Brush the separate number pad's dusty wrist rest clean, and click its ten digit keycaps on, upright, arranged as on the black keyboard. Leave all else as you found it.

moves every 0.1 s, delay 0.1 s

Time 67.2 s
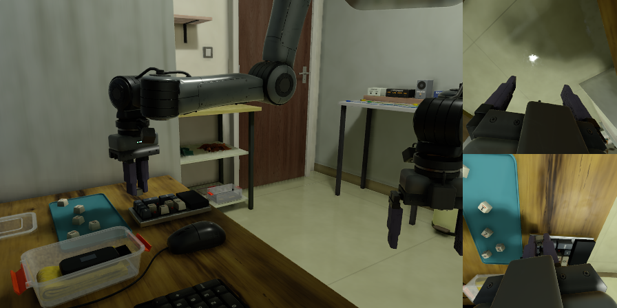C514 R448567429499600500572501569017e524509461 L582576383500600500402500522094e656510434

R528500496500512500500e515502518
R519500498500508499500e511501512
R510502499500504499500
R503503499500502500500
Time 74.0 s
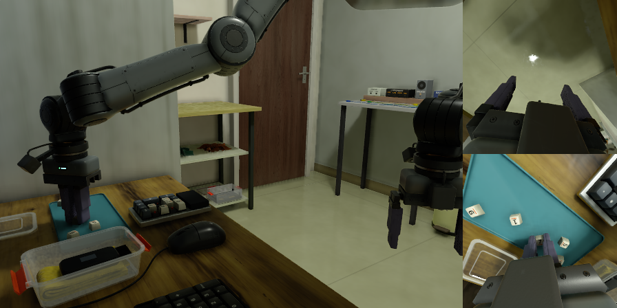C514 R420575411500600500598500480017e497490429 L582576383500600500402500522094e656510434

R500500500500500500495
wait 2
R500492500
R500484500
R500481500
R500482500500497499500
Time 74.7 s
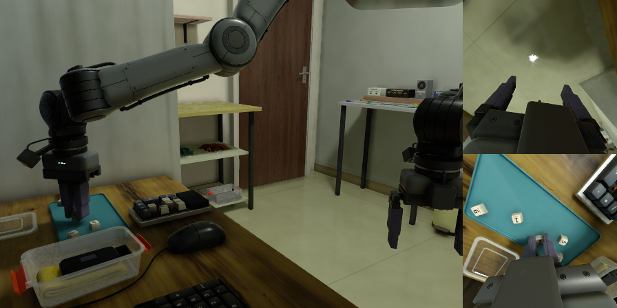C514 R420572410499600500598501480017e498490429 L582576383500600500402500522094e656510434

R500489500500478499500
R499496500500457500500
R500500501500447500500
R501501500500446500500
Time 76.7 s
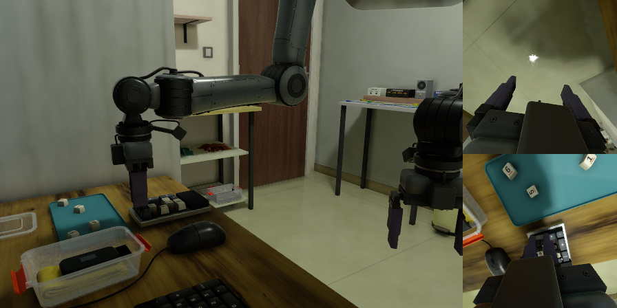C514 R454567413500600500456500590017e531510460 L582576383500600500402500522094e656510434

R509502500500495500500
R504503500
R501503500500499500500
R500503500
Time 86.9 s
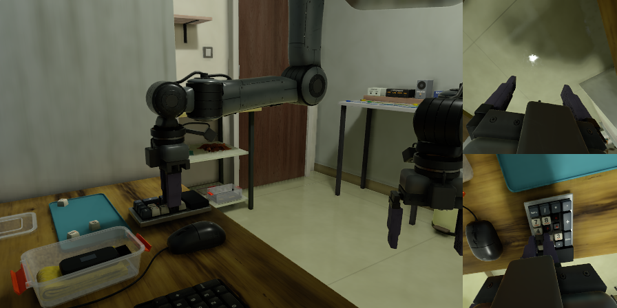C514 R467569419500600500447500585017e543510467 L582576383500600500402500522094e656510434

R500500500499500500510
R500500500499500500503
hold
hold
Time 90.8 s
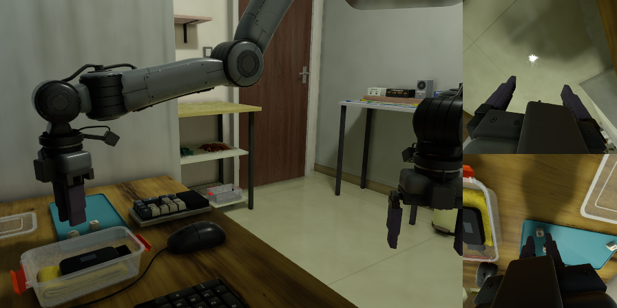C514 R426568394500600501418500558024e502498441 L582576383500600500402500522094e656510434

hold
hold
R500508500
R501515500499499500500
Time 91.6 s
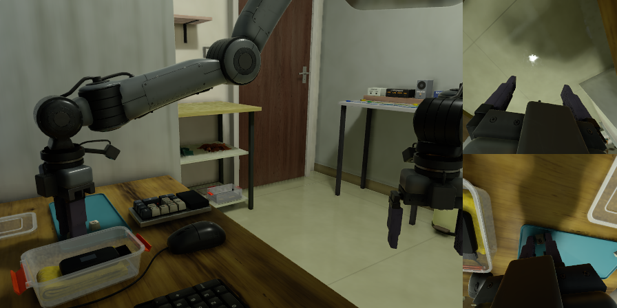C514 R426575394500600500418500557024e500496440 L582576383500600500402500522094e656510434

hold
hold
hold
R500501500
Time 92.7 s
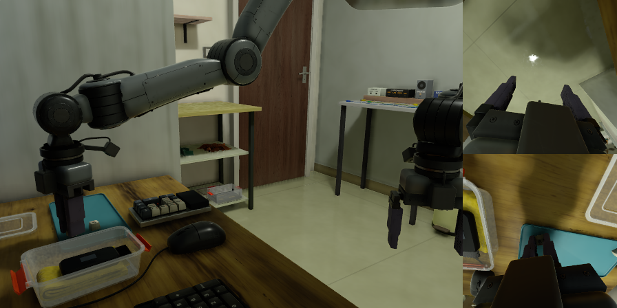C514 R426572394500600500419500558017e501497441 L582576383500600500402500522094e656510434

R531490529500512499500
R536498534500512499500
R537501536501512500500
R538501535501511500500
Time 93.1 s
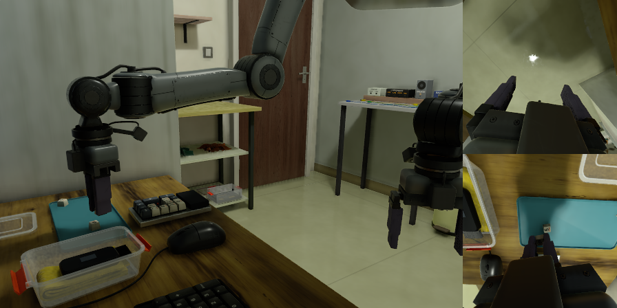C514 R438567405500600499430501571017e516506450 L582576383500600500402500522094e656510434

R537501535500511499500
R535501533500511499500
R526501524501508500500
R516501515501505500500
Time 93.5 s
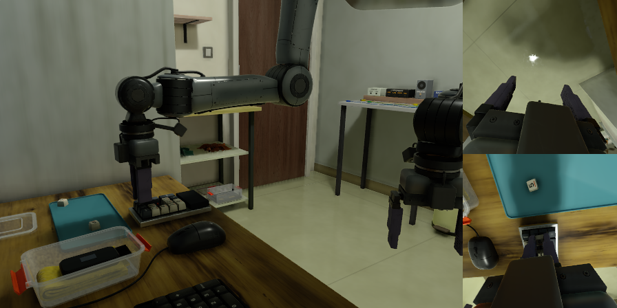C514 R454567420500600499443501582017e534510461 L582576383500600500402500522094e655510434

R507502507
R502503502
R501503501
R501503501
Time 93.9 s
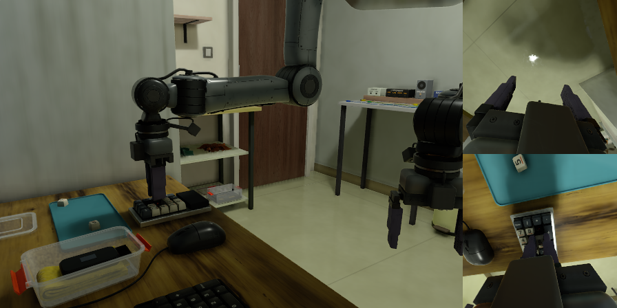C514 R458568424500600500447500585017e539510465 L582576383500600500402500522094e656510434

R500502500
hold
hold
hold
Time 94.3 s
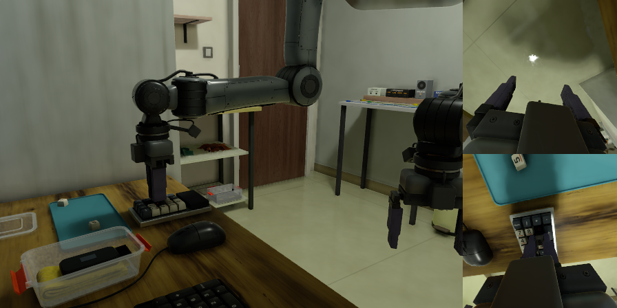C514 R458568424500600500447500585017e539510465 L582576383500600500402500522094e656510434

R500501500499501500500
R500502501
R500503500
R500502500
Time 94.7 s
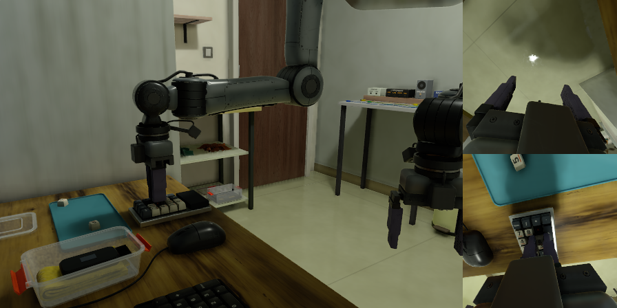C514 R458569424500600499447501585017e540510464 L582576383500600500402500522094e656510434

R500501500
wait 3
R500500500500500500510
R500500500500500500503
hold
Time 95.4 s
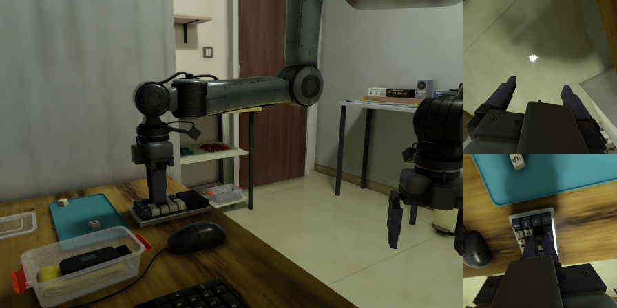C514 R458570424500600499447501585017e540510464 L582576383500600500402500522094e656510434

hold
hold
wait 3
R499497500
R499495499501500500480
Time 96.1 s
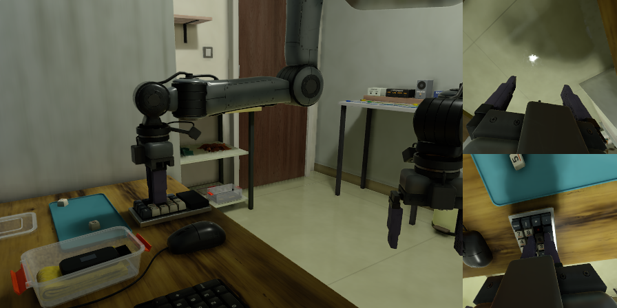C514 R458569424500600499447501585020e540510464 L582576383500600500402500522094e656510434

hold
hold
R501500501
hold
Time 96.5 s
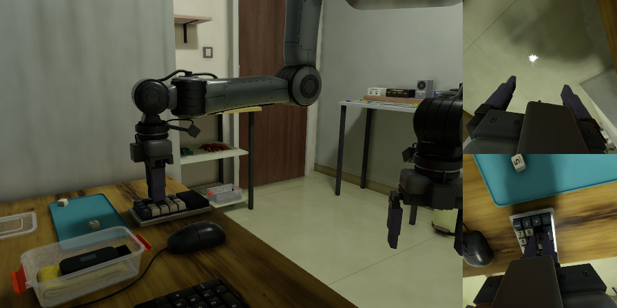C514 R458568424500600500447500585008e539510464 L582576383500600500402500522094e656510434

hold
hold
R500503500
R500507500
R501508500
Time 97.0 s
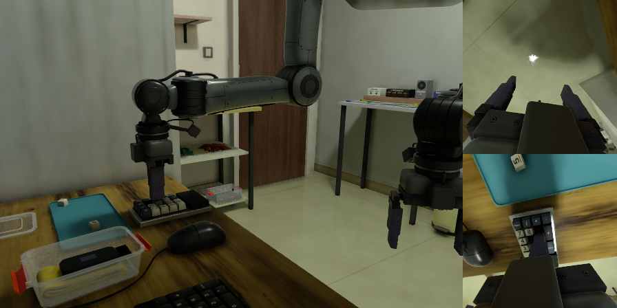C514 R458569424500600500447500585000e539510464 L582576383500600500402500522094e656510434

R502508501
R503511501
R503514502
R504514502
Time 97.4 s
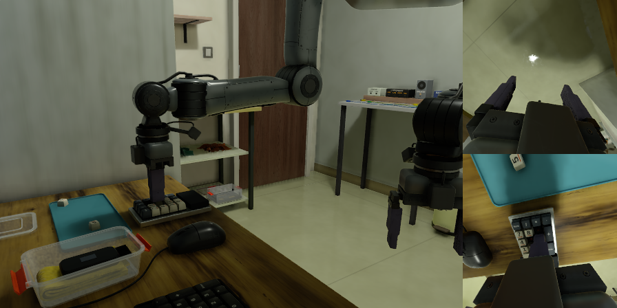C514 R458570424500600500447500585000e540510464 L582576383500600500402500522094e656510434

hold
hold
R504515502
R504517502
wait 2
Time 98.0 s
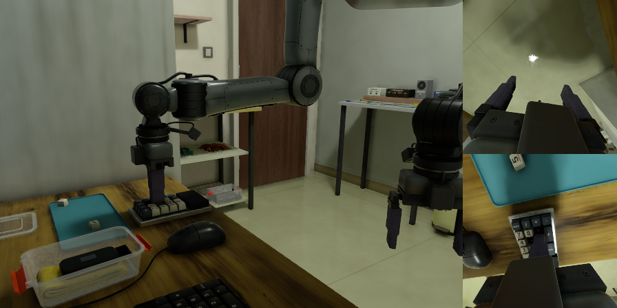C514 R458570424500600500447500585000e540510464 L582576383500600500402500522094e656510434

R505507502500502500500
R502499502500504500524
R490494504500509500500
R473489505500513501500
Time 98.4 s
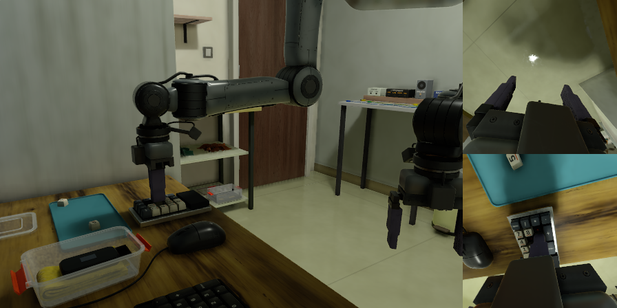C514 R458569425501600500451500587000e540511465 L582576383500600500402500522094e655510434

R457492506500514501500
R449498507499514500500
R447501509499514500500
R447501509500514500500
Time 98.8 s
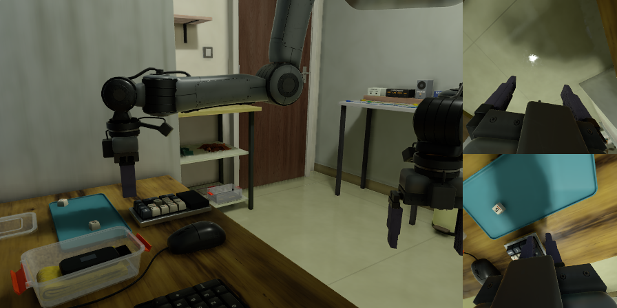C514 R439567428500600499471501596024e527509459 L582575383500600500402500522094e656510434

R446501509501514500500
R446500508500514501500
R447500508500514501500
R450501508500513500500
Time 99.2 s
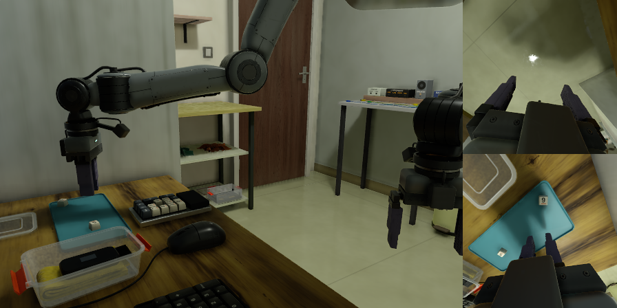C514 R416568432500600499492501600024e505502453 L582575383500600500402500522094e656510434

R461501507500510501500
R474501504500506501500
R490502502500503500500
hold
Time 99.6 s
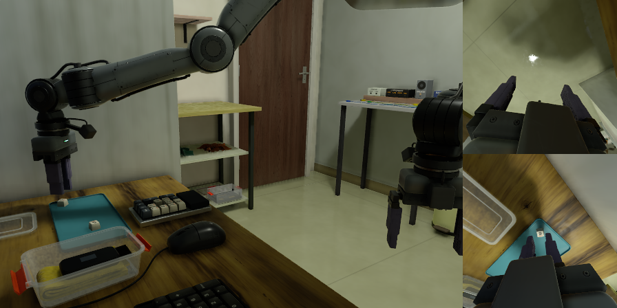C514 R400568434500600500505500600024e487490450 L582576383500600500402500522094e656510434

R500501500
hold
hold
R500507500
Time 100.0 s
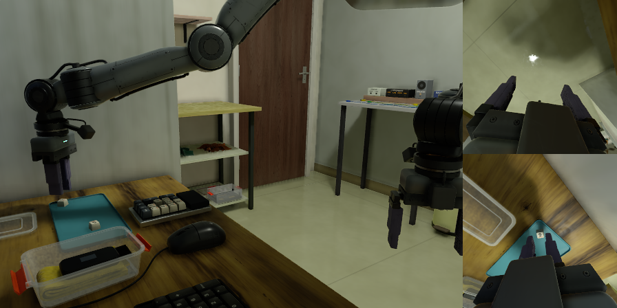C514 R400568434500600499506501600024e486489450 L582576383500600500402500522094e656510434

R501514500501500500500
R500516500
R499513500500501501489
R500508500
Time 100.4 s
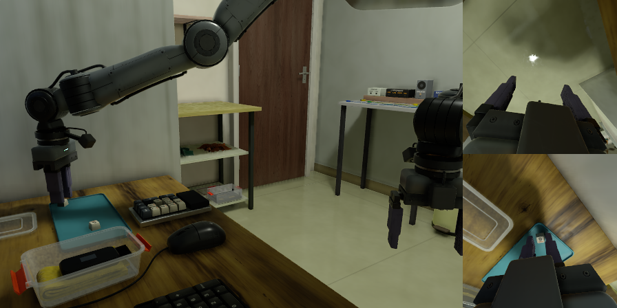C514 R400574434500600500506500600024e484487449 L582576383500600500402500522094e656510434

R501504500500500500500
hold
R499500500
hold
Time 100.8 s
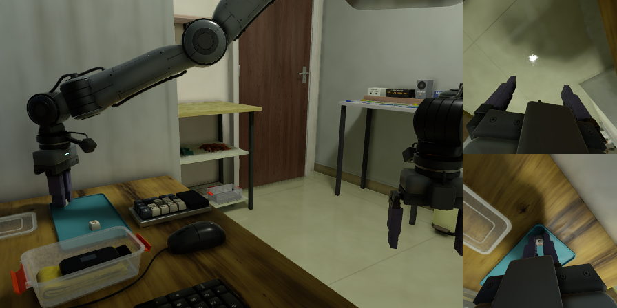C514 R400575434500600500507500600017e483487449 L582576383500600500402500522094e656510434

hold
R500500500500500500495
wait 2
R500492500500499500500
R502483499500497500500
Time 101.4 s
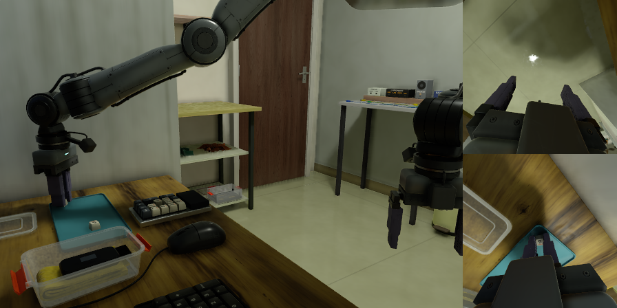C514 R400575434500600500506500600017e483486449 L582576383500600500402500522094e656510434

R511481497500492500500
R524483495500487499500
R538490492500485499500
R547498490500485500500
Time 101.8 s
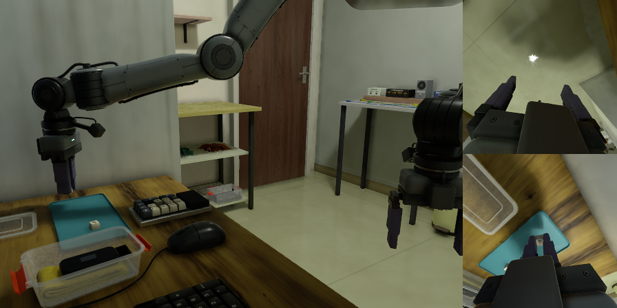C514 R407566432499600500492500600017e492494451 L582576383500600500402500522094e656510434

R552502489500485500500
R552502488500485499500
R551501488500485499500
R550501488500486499500
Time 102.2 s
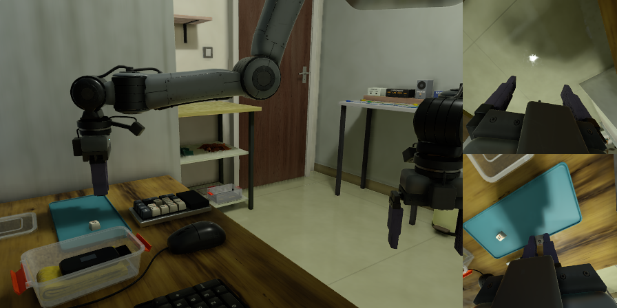C514 R429566427499600500470500595017e513505455 L582576383500600500402500522094e656510434

R550501489500486499500
R547501489500487500500
R535501492500490500500
R521501495500493499500
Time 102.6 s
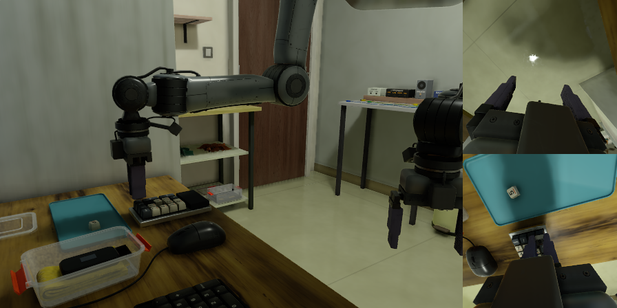C514 R450567423499600500451500587017e531510461 L582576383500600500402500522094e656510434

R510501497
R504503498500499500500
R501504500
R500503500
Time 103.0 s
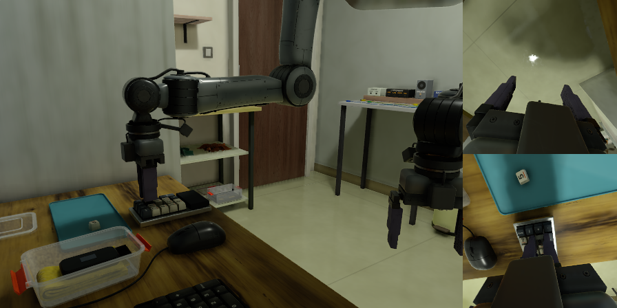C514 R454568422500600500447500585017e535510462 L582576383500600500402500522094e656510434

hold
hold
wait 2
R500502501
R500503501
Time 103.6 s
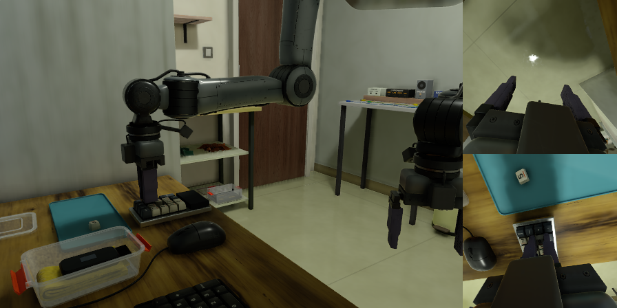C514 R454568422500600500447500585017e535510462 L582576383500600500402500522094e656510434

R501504501
hold
R500501500
hold
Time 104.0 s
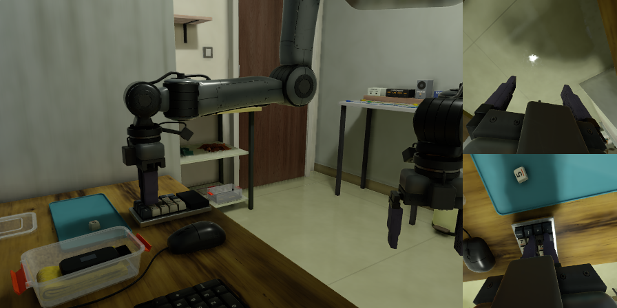C514 R454569422500600500447500585017e535510462 L582576383500600500402500522094e656510434

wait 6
R500500500500500500510
R500500500500500500503
hold
hold
hold
hold
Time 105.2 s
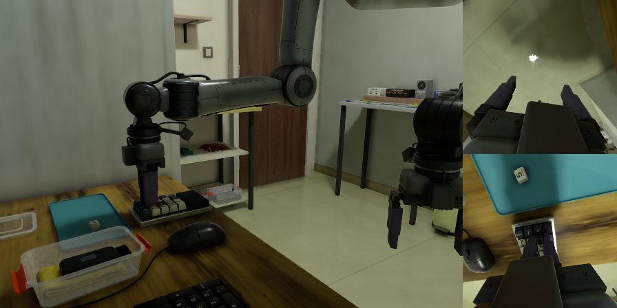C514 R454569422500600500447500585021e535510462 L582576383500600500402500522094e656510434

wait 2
R499498500
R499496500500500500480
hold
R500499500
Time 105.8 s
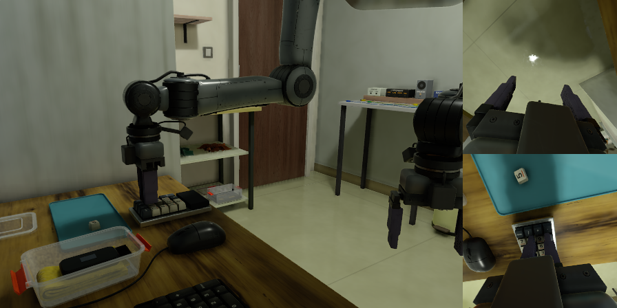C514 R454569422500600500447500585020e535510462 L582576383500600500402500522094e656510434

hold
hold
hold
hold
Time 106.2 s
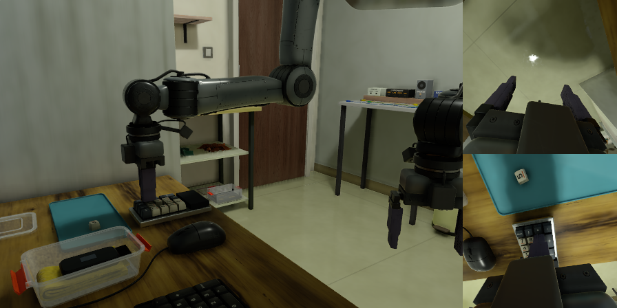C514 R454568422500600500447500585000e535510462 L582576383500600500402500522094e656510434

R500503500
R501506500
R501508500
R502509501
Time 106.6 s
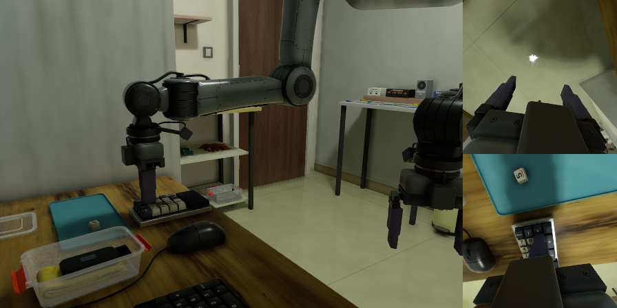C514 R454569422500600500447500585000e535510462 L582576383500600500402500522094e656510434

R503511501
R504514502
hold
hold
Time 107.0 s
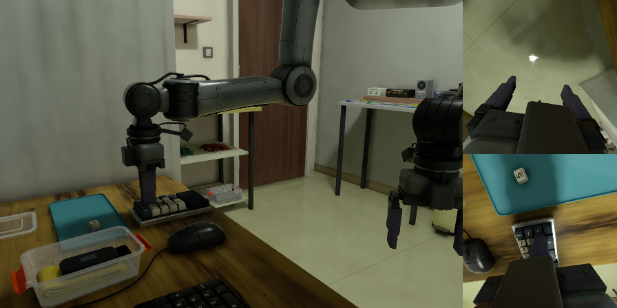C514 R454570422500600500447500585000e536510462 L582576383500600500402500522094e656510434

hold
R504507502
R502500500500499500524
R493495493500496499500
R479490484500493500500
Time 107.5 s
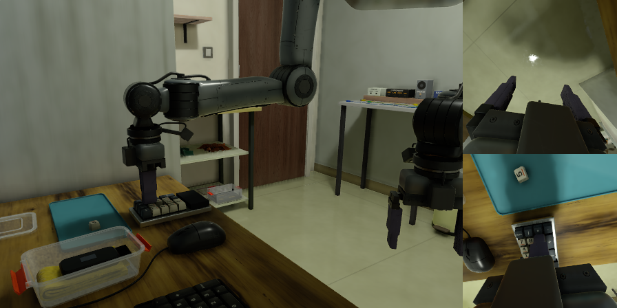C514 R454570422500600500446500584000e536510462 L582576383500600500402500522094e655510434

R467492477500492501500
R464498474500492500500
R465501474500492500500
R467501476500493500500
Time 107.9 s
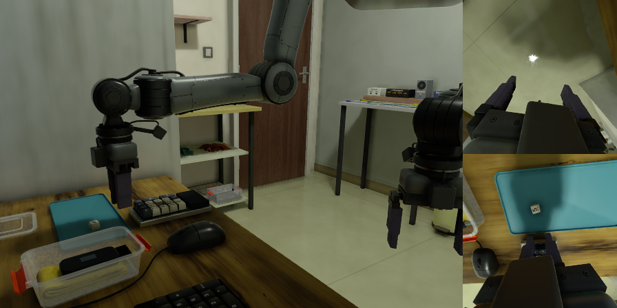C514 R441568412500600500436500577024e523508455 L582575383500600500402500522094e656510434

R475501482500495500500
R484501489499497501500
R494501495
R499501499500500500500
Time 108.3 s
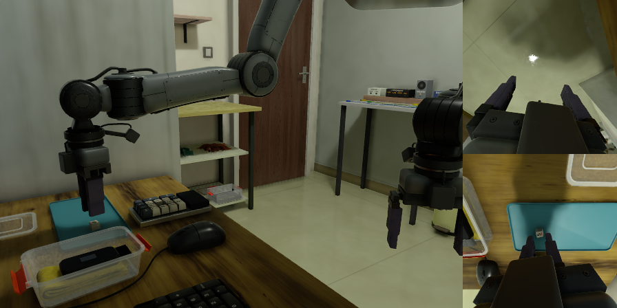C514 R431568405500600500431500573024e511503448 L582575383500600500402500522094e656510434

hold
hold
R500507499500499500500
R500515499
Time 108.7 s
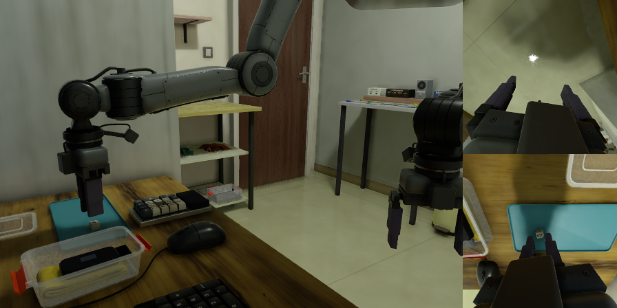C514 R431568405500600500431500573024e510503448 L582576383500600500402500522094e656510434

R500516500500499500500
R500513500500499501489
R500508500
R500504500
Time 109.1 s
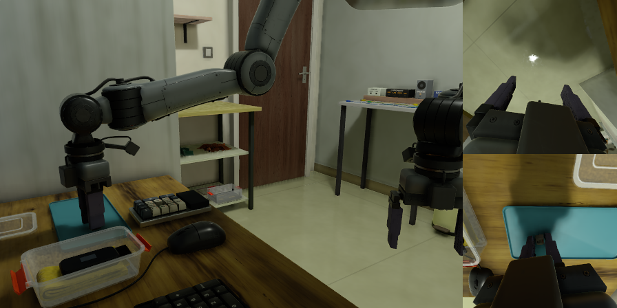C514 R431575404500600500430500572024e509503447 L582576383500600500402500522094e656510434

hold
hold
hold
hold
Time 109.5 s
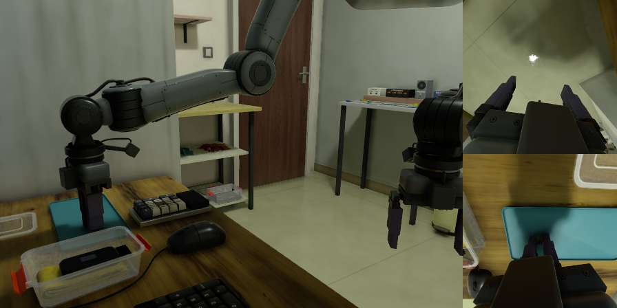C514 R431575404499600500430499572017e509503447 L582576383500600500402500522094e656510434

R501501500500500500495
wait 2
R501492500
R501484500500500499500
R499480500
R499482500500504500500
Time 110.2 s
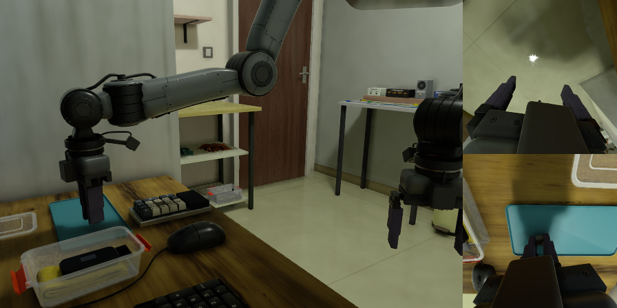C514 R431571404500600500430500572017e510503448 L582576383500600500402500522094e656510434

R500489500500523500500
R501497500500543500500
R500499500500552500500
R499500500500554500500
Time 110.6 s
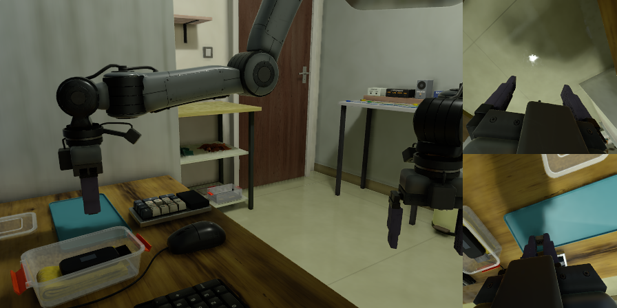C514 R431567404500600500468500595017e510503447 L582576383500600500402500522094e656510434

R499500500500554500500
R501500501500550500500
R508500504500534500500
R515500508500518500500
